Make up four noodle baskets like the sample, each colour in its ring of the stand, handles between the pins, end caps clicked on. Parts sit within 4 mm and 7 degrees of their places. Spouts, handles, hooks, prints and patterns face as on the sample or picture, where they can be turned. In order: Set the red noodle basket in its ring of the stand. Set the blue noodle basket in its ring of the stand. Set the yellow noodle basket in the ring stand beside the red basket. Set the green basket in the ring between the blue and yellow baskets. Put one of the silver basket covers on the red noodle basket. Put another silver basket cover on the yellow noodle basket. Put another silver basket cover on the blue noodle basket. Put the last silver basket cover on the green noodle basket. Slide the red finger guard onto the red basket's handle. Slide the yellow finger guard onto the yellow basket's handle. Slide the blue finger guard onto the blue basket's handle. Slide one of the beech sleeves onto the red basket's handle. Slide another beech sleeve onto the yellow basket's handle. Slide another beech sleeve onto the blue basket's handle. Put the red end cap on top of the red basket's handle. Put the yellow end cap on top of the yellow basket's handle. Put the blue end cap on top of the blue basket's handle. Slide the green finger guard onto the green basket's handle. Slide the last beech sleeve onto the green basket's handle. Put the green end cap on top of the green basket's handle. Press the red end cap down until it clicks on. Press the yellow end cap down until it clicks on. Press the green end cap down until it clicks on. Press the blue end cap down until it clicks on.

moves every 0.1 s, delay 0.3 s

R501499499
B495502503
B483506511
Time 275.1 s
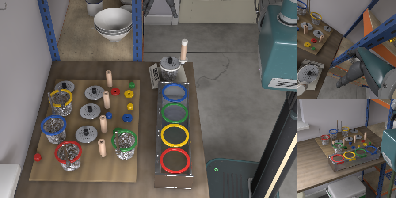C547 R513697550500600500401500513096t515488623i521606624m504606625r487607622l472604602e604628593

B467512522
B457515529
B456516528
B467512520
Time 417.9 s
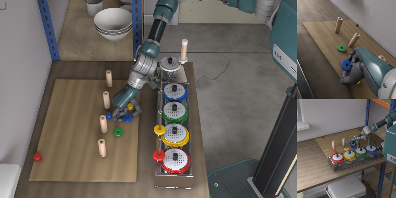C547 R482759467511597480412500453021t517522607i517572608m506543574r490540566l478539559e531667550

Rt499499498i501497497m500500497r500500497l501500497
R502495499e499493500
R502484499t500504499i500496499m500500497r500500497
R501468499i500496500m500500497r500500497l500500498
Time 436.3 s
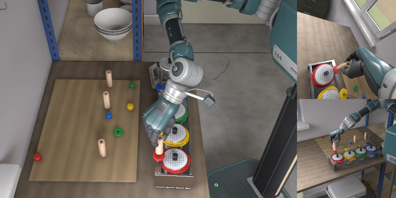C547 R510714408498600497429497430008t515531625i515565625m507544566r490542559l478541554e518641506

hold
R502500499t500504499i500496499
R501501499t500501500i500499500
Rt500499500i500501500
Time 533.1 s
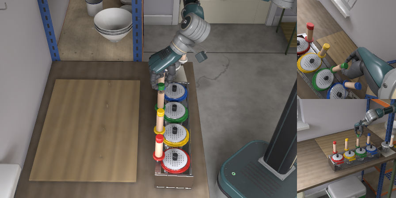C547 R511707459500600500405500470008t515531624i516562625m507545563r490543556l478542551e540650550

hold
hold
hold
hold
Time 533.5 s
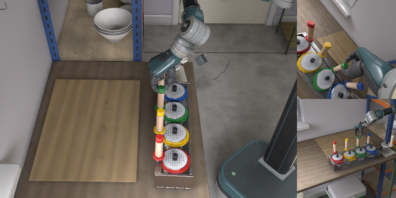C547 R511709459499600500405500470008t515531624i516562625m507545563r490543556l478542551e540651550

Rt502509498i501492498
R501500500t501500500i500499500
R501501500t500499500i500501500
Rt499499500i500501500
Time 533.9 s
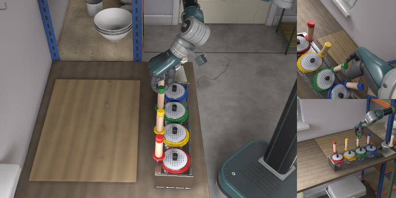C547 R511709459500600500405500470008t515530624i516562625m507545563r490543556l478542551e540651550

R502500500t499499500i500502500
R502499500t500498500i500503500
R502498500t500493500i500507500m500499504r500499504l500500502
R502496500t500494500m500500506l500499503
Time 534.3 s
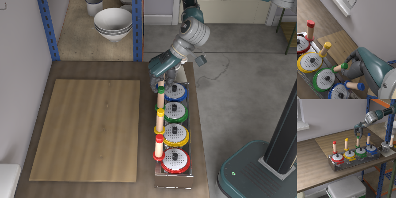C547 R511710459500600500405500470011t515528624i516564626m507545563r490543556l478542551e540651550

R502489500500500501500i499504500m499500506r500498507l501498506
R502482499m499500506l500499503
R501480497m500499505r500500503
R501482493r500500502l500500502
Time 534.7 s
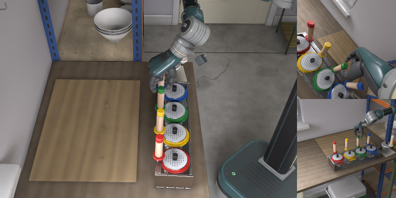C547 R511708459499600500405499470020t515522624i516571626m507544569r490541561l478540554e540651550

R501487486500500499500m500500502r500500502l500500502
R501490481
R501494483r500499501l500500502
R501495489
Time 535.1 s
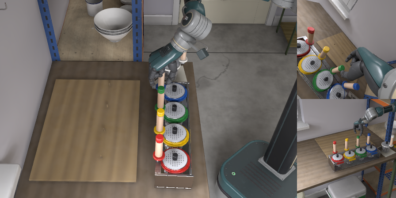C547 R511701457499600500405499470021t515522624i515572626m507543574r490541565l478540557e539648547

hold
R502498499l501499501
hold
hold
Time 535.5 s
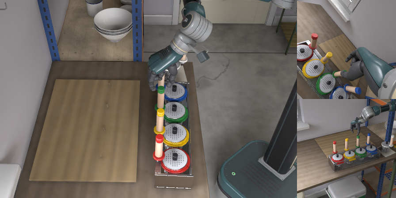C547 R511699452500600500405500470021t515522624i515572626m506543574r490540566l478540559e538648543

Ri500501500
Rt515506500i500511500m500500505r500500501
Rt541526492i500535496m498511532r499500516l500500504
Rt550546477i507557483m496554551r496526548l496508529
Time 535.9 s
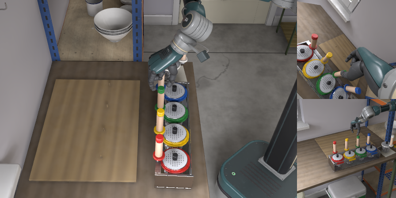C547 R511699452500600500405500470021t515522624i515572626m506543574r490540566l479539560e538648543

Rt534560461i509552476m498597528r493577546l487541544
Rt504557456i508531480m500595492r493597515l477574523
Rt488538471i506512489r496572486l485570497
Rt489517487i504506494m501511492l495533489
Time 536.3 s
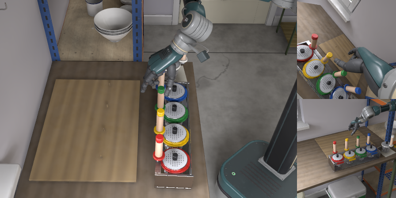C547 R511699452500600500405500470027t564555611i518620616m503575623r488551604l480542580e538648543

Rt494502500i499492507m500493506r500509492l500510493
Rt496487510i491463524m499453520r501483511l501495504
Rt490472514i491429527m500412500r504430513l506466512
Rt479460509i496423513m502413466r507405480l515431494
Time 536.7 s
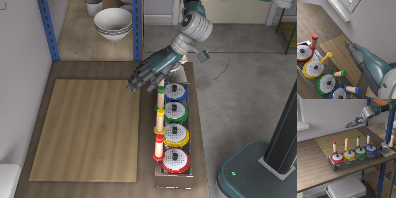C547 R511699452500600500405500470027t560602574i526641600m504648608r482639603l459614593e538648543

Rt468456496i499448501m503448454r506428453l516435466
Ri500479497r503472454l505463460
Rt486483496i500494499r501496479l504493475
Rt494495498i500498499m500499494r500500492l503500491
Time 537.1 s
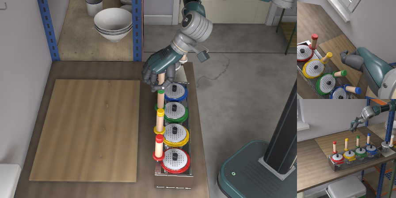C547 R511699452500600500405500470000t536562587i517557627m505547588r489544589l472546587e538648543

R502499498t498498498i500497499m500500495l501500496
R502495491499502501500i500497499e499494492
R501491481498505502500i501496499
R501488468498508504500i500498499
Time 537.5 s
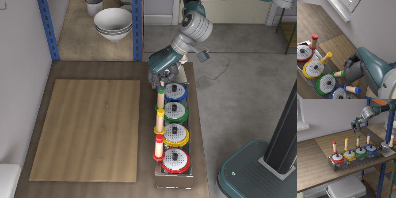C547 R511699451500600500405500470000t522545581i517551625m506544576r490540566l477539561e538648543

R501489457498510506500i500499500
R502494450497511507500
R502500448497512507500
R502507449497512507500
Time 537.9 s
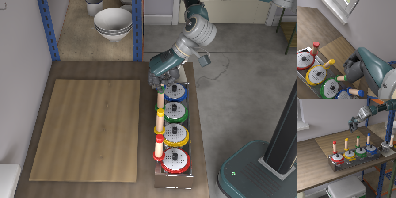C547 R510695440495600498402494480000t521544580i517548624m506544575r490540566l477538560e537644530

R501510452497512507500e509505441
R501515459498510506500
R501515468498508505500
R502513480499505504500
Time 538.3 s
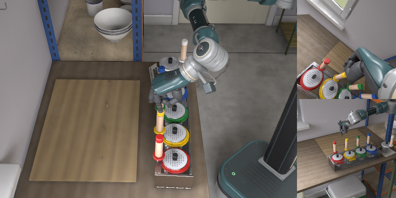C547 R510698419485599496401485496000t521544580i517548625m506544575r490540566l477538560e538646506

R502507489499503503500
R502503496
hold
hold
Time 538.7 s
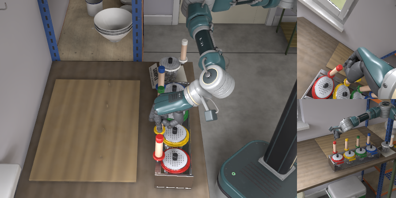C547 R510702410479598496402480505000t521544580i517548625m506544575r490540566l477538560e542649494

hold
hold
R501506499500501500500
R501512499
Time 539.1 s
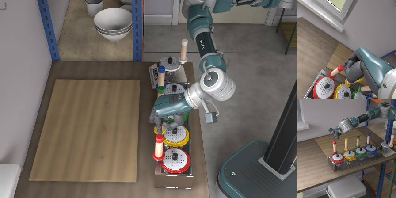C547 R510703409479598495402479505000t521544580i517548625m506544575r490540566l477538560e542649493

R501515499
R501512499
R503514500
R503518500
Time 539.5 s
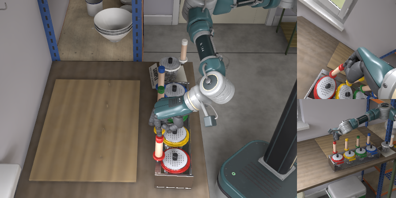C547 R509706409479598495402479506000t521544580i517548625m506544575r490540566l477538560e542651493

R502521500
R502524500
Re501506497
R502524500
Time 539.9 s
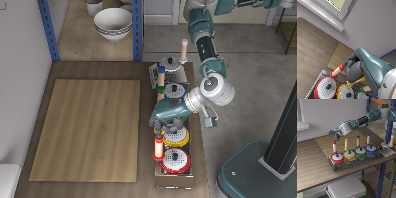C547 R509707409477597494403477507000t521544580i517548625m506544575r490540566l477538560e542652492

hold
R501524500
hold
Ri500498499
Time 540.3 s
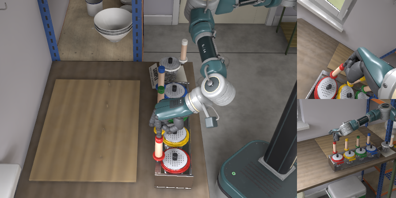C547 R509707409476597493403477507000t521544580i517549625m506544575r490540566l477538560e542652492

hold
hold
Ri500499500
R502519500i500501500
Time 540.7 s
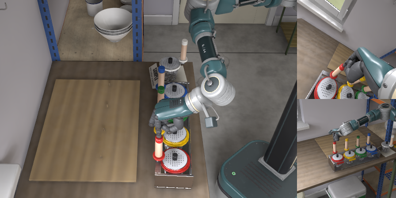C547 R509707409476597493403477507000t521544580i517548625m506544575r490540566l477538560e542652492

R503508500i500499500
R502498502i501497499
R502488506
R503484517i500498499
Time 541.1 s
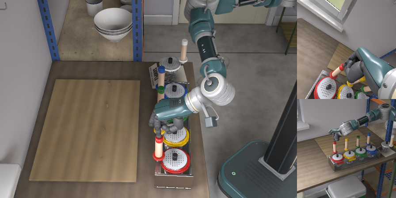C547 R509706409477597494403478506000t521544580i517549625m506544575r490540566l477538560e542651492

R505486533i499501500
R505494545i499502501e489492540
R504498551
R503502544
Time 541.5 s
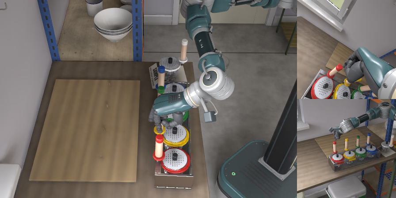C547 R510703413479598496402479506000t521544580i518546624m506544575r490540566l477538560e541649495

R503505531
R503511516
R502515506
R502516501
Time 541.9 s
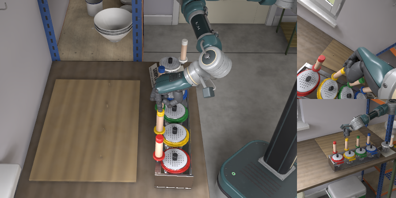C547 R511703433479598495402479506000t521544580i517548625m506544575r490540566l477538560e537648515

R501515500
R502518500
R502521500
R502522500
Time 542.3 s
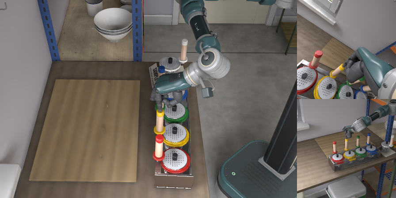C547 R511706434478598495402479506000t521544580i517548625m506544575r490540566l477538560e536650517

R501522500502500498500
R501522500
hold
Ri500499500
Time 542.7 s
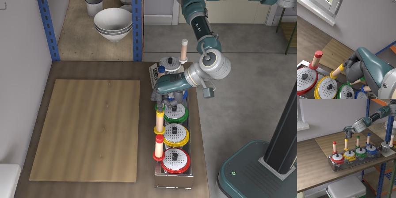C547 R511707434477597493403477507000t521544580i517549625m506544575r490540566l477538560e536651516

hold
hold
Ri500501500
R502520500i500499500
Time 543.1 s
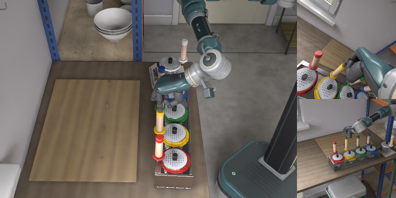C547 R511707434476597493403477507000t521544580i517548624m506544575r490540566l477538560e536651516

R502511501e500500500
R502500501e500495502
R501492505e500492506
R502484512
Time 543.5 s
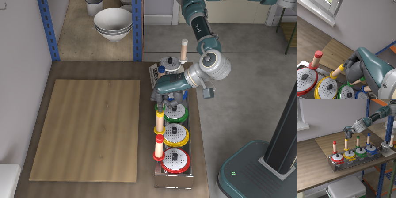C547 R511707434477597494403477507000t521544580i517548625m506544575r490540566l477538560e536650516

R504484527i500501500
R505491540
R504498548
R503500547i500499500e504501547
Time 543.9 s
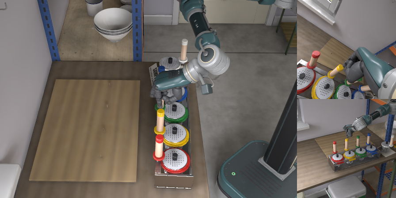C547 R511703437479598495402479506000t521544580i517547624m506544575r490540566l477538560e536648519

R502505535e505500535
R502509521i500499500e503504522
R502513508i500501500e501507509
R502515502e500506502
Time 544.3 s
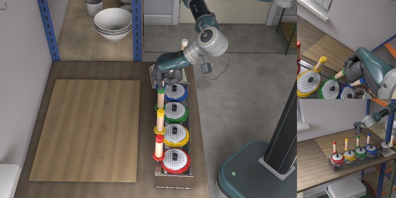C547 R512702456479598495402479506000t521544580i517548624m506544575r490540566l477538560e537648536

R502517500
R502516500i500501500
R502520500
R501522500
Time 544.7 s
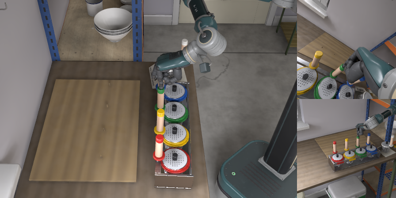C547 R512707459478597495403478506000t521544580i518546624m506544575r490540566l477538560e538650541

R502523501i500501500
hold
hold
hold
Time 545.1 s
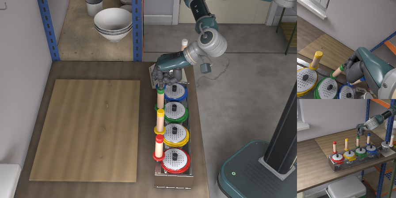C547 R512707459476597494403477507000t521544580i518546624m506544575r490540566l477538560e538650541

hold
R502512500
R502502501
R501492504
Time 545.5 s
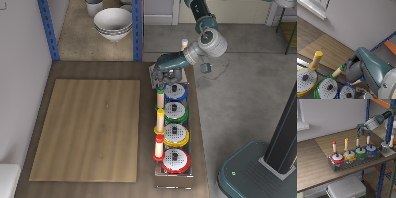C547 R512707459476597494403476507000t521544580i518546624m506544575r490540566l477538560e538651541

R502484510
R504484523e507492525
R505490537i500501500
R504497547
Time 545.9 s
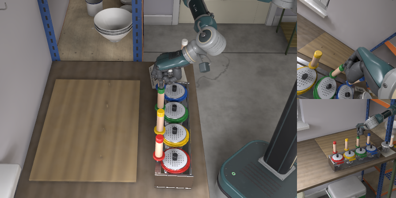C547 R511704460479598495402479506000t521544580i518545624m506544575r490540566l477538560e538650543

R503500548
R502503538
R502507525
R502512511i500501500
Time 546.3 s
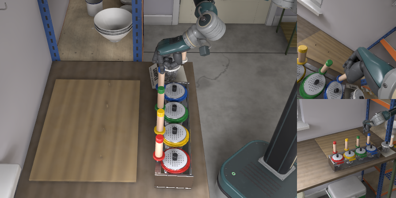C547 R513702478479598495402479506000t521544580i518545624m506544575r490540566l477538560e544650561

R502515503
R502516500
R501514499
R502517500
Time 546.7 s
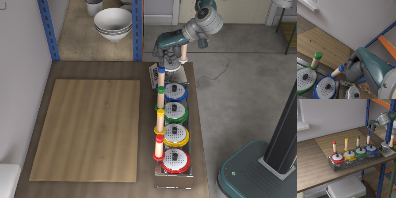C547 R513705484479598495402479506000t521544580i518545623m506544575r490540566l477538560e548652567

R502520500
Ri499501501
Ri499502501
Ri499503501
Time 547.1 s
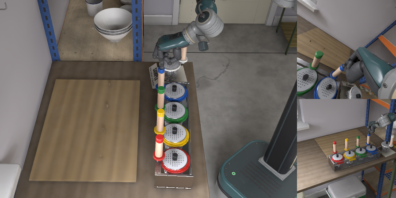C547 R513707484476597494403477506000t521544580i518545623m506544575r490540566l477538560e548653567

Ri499504501
hold
Ri499505502
hold
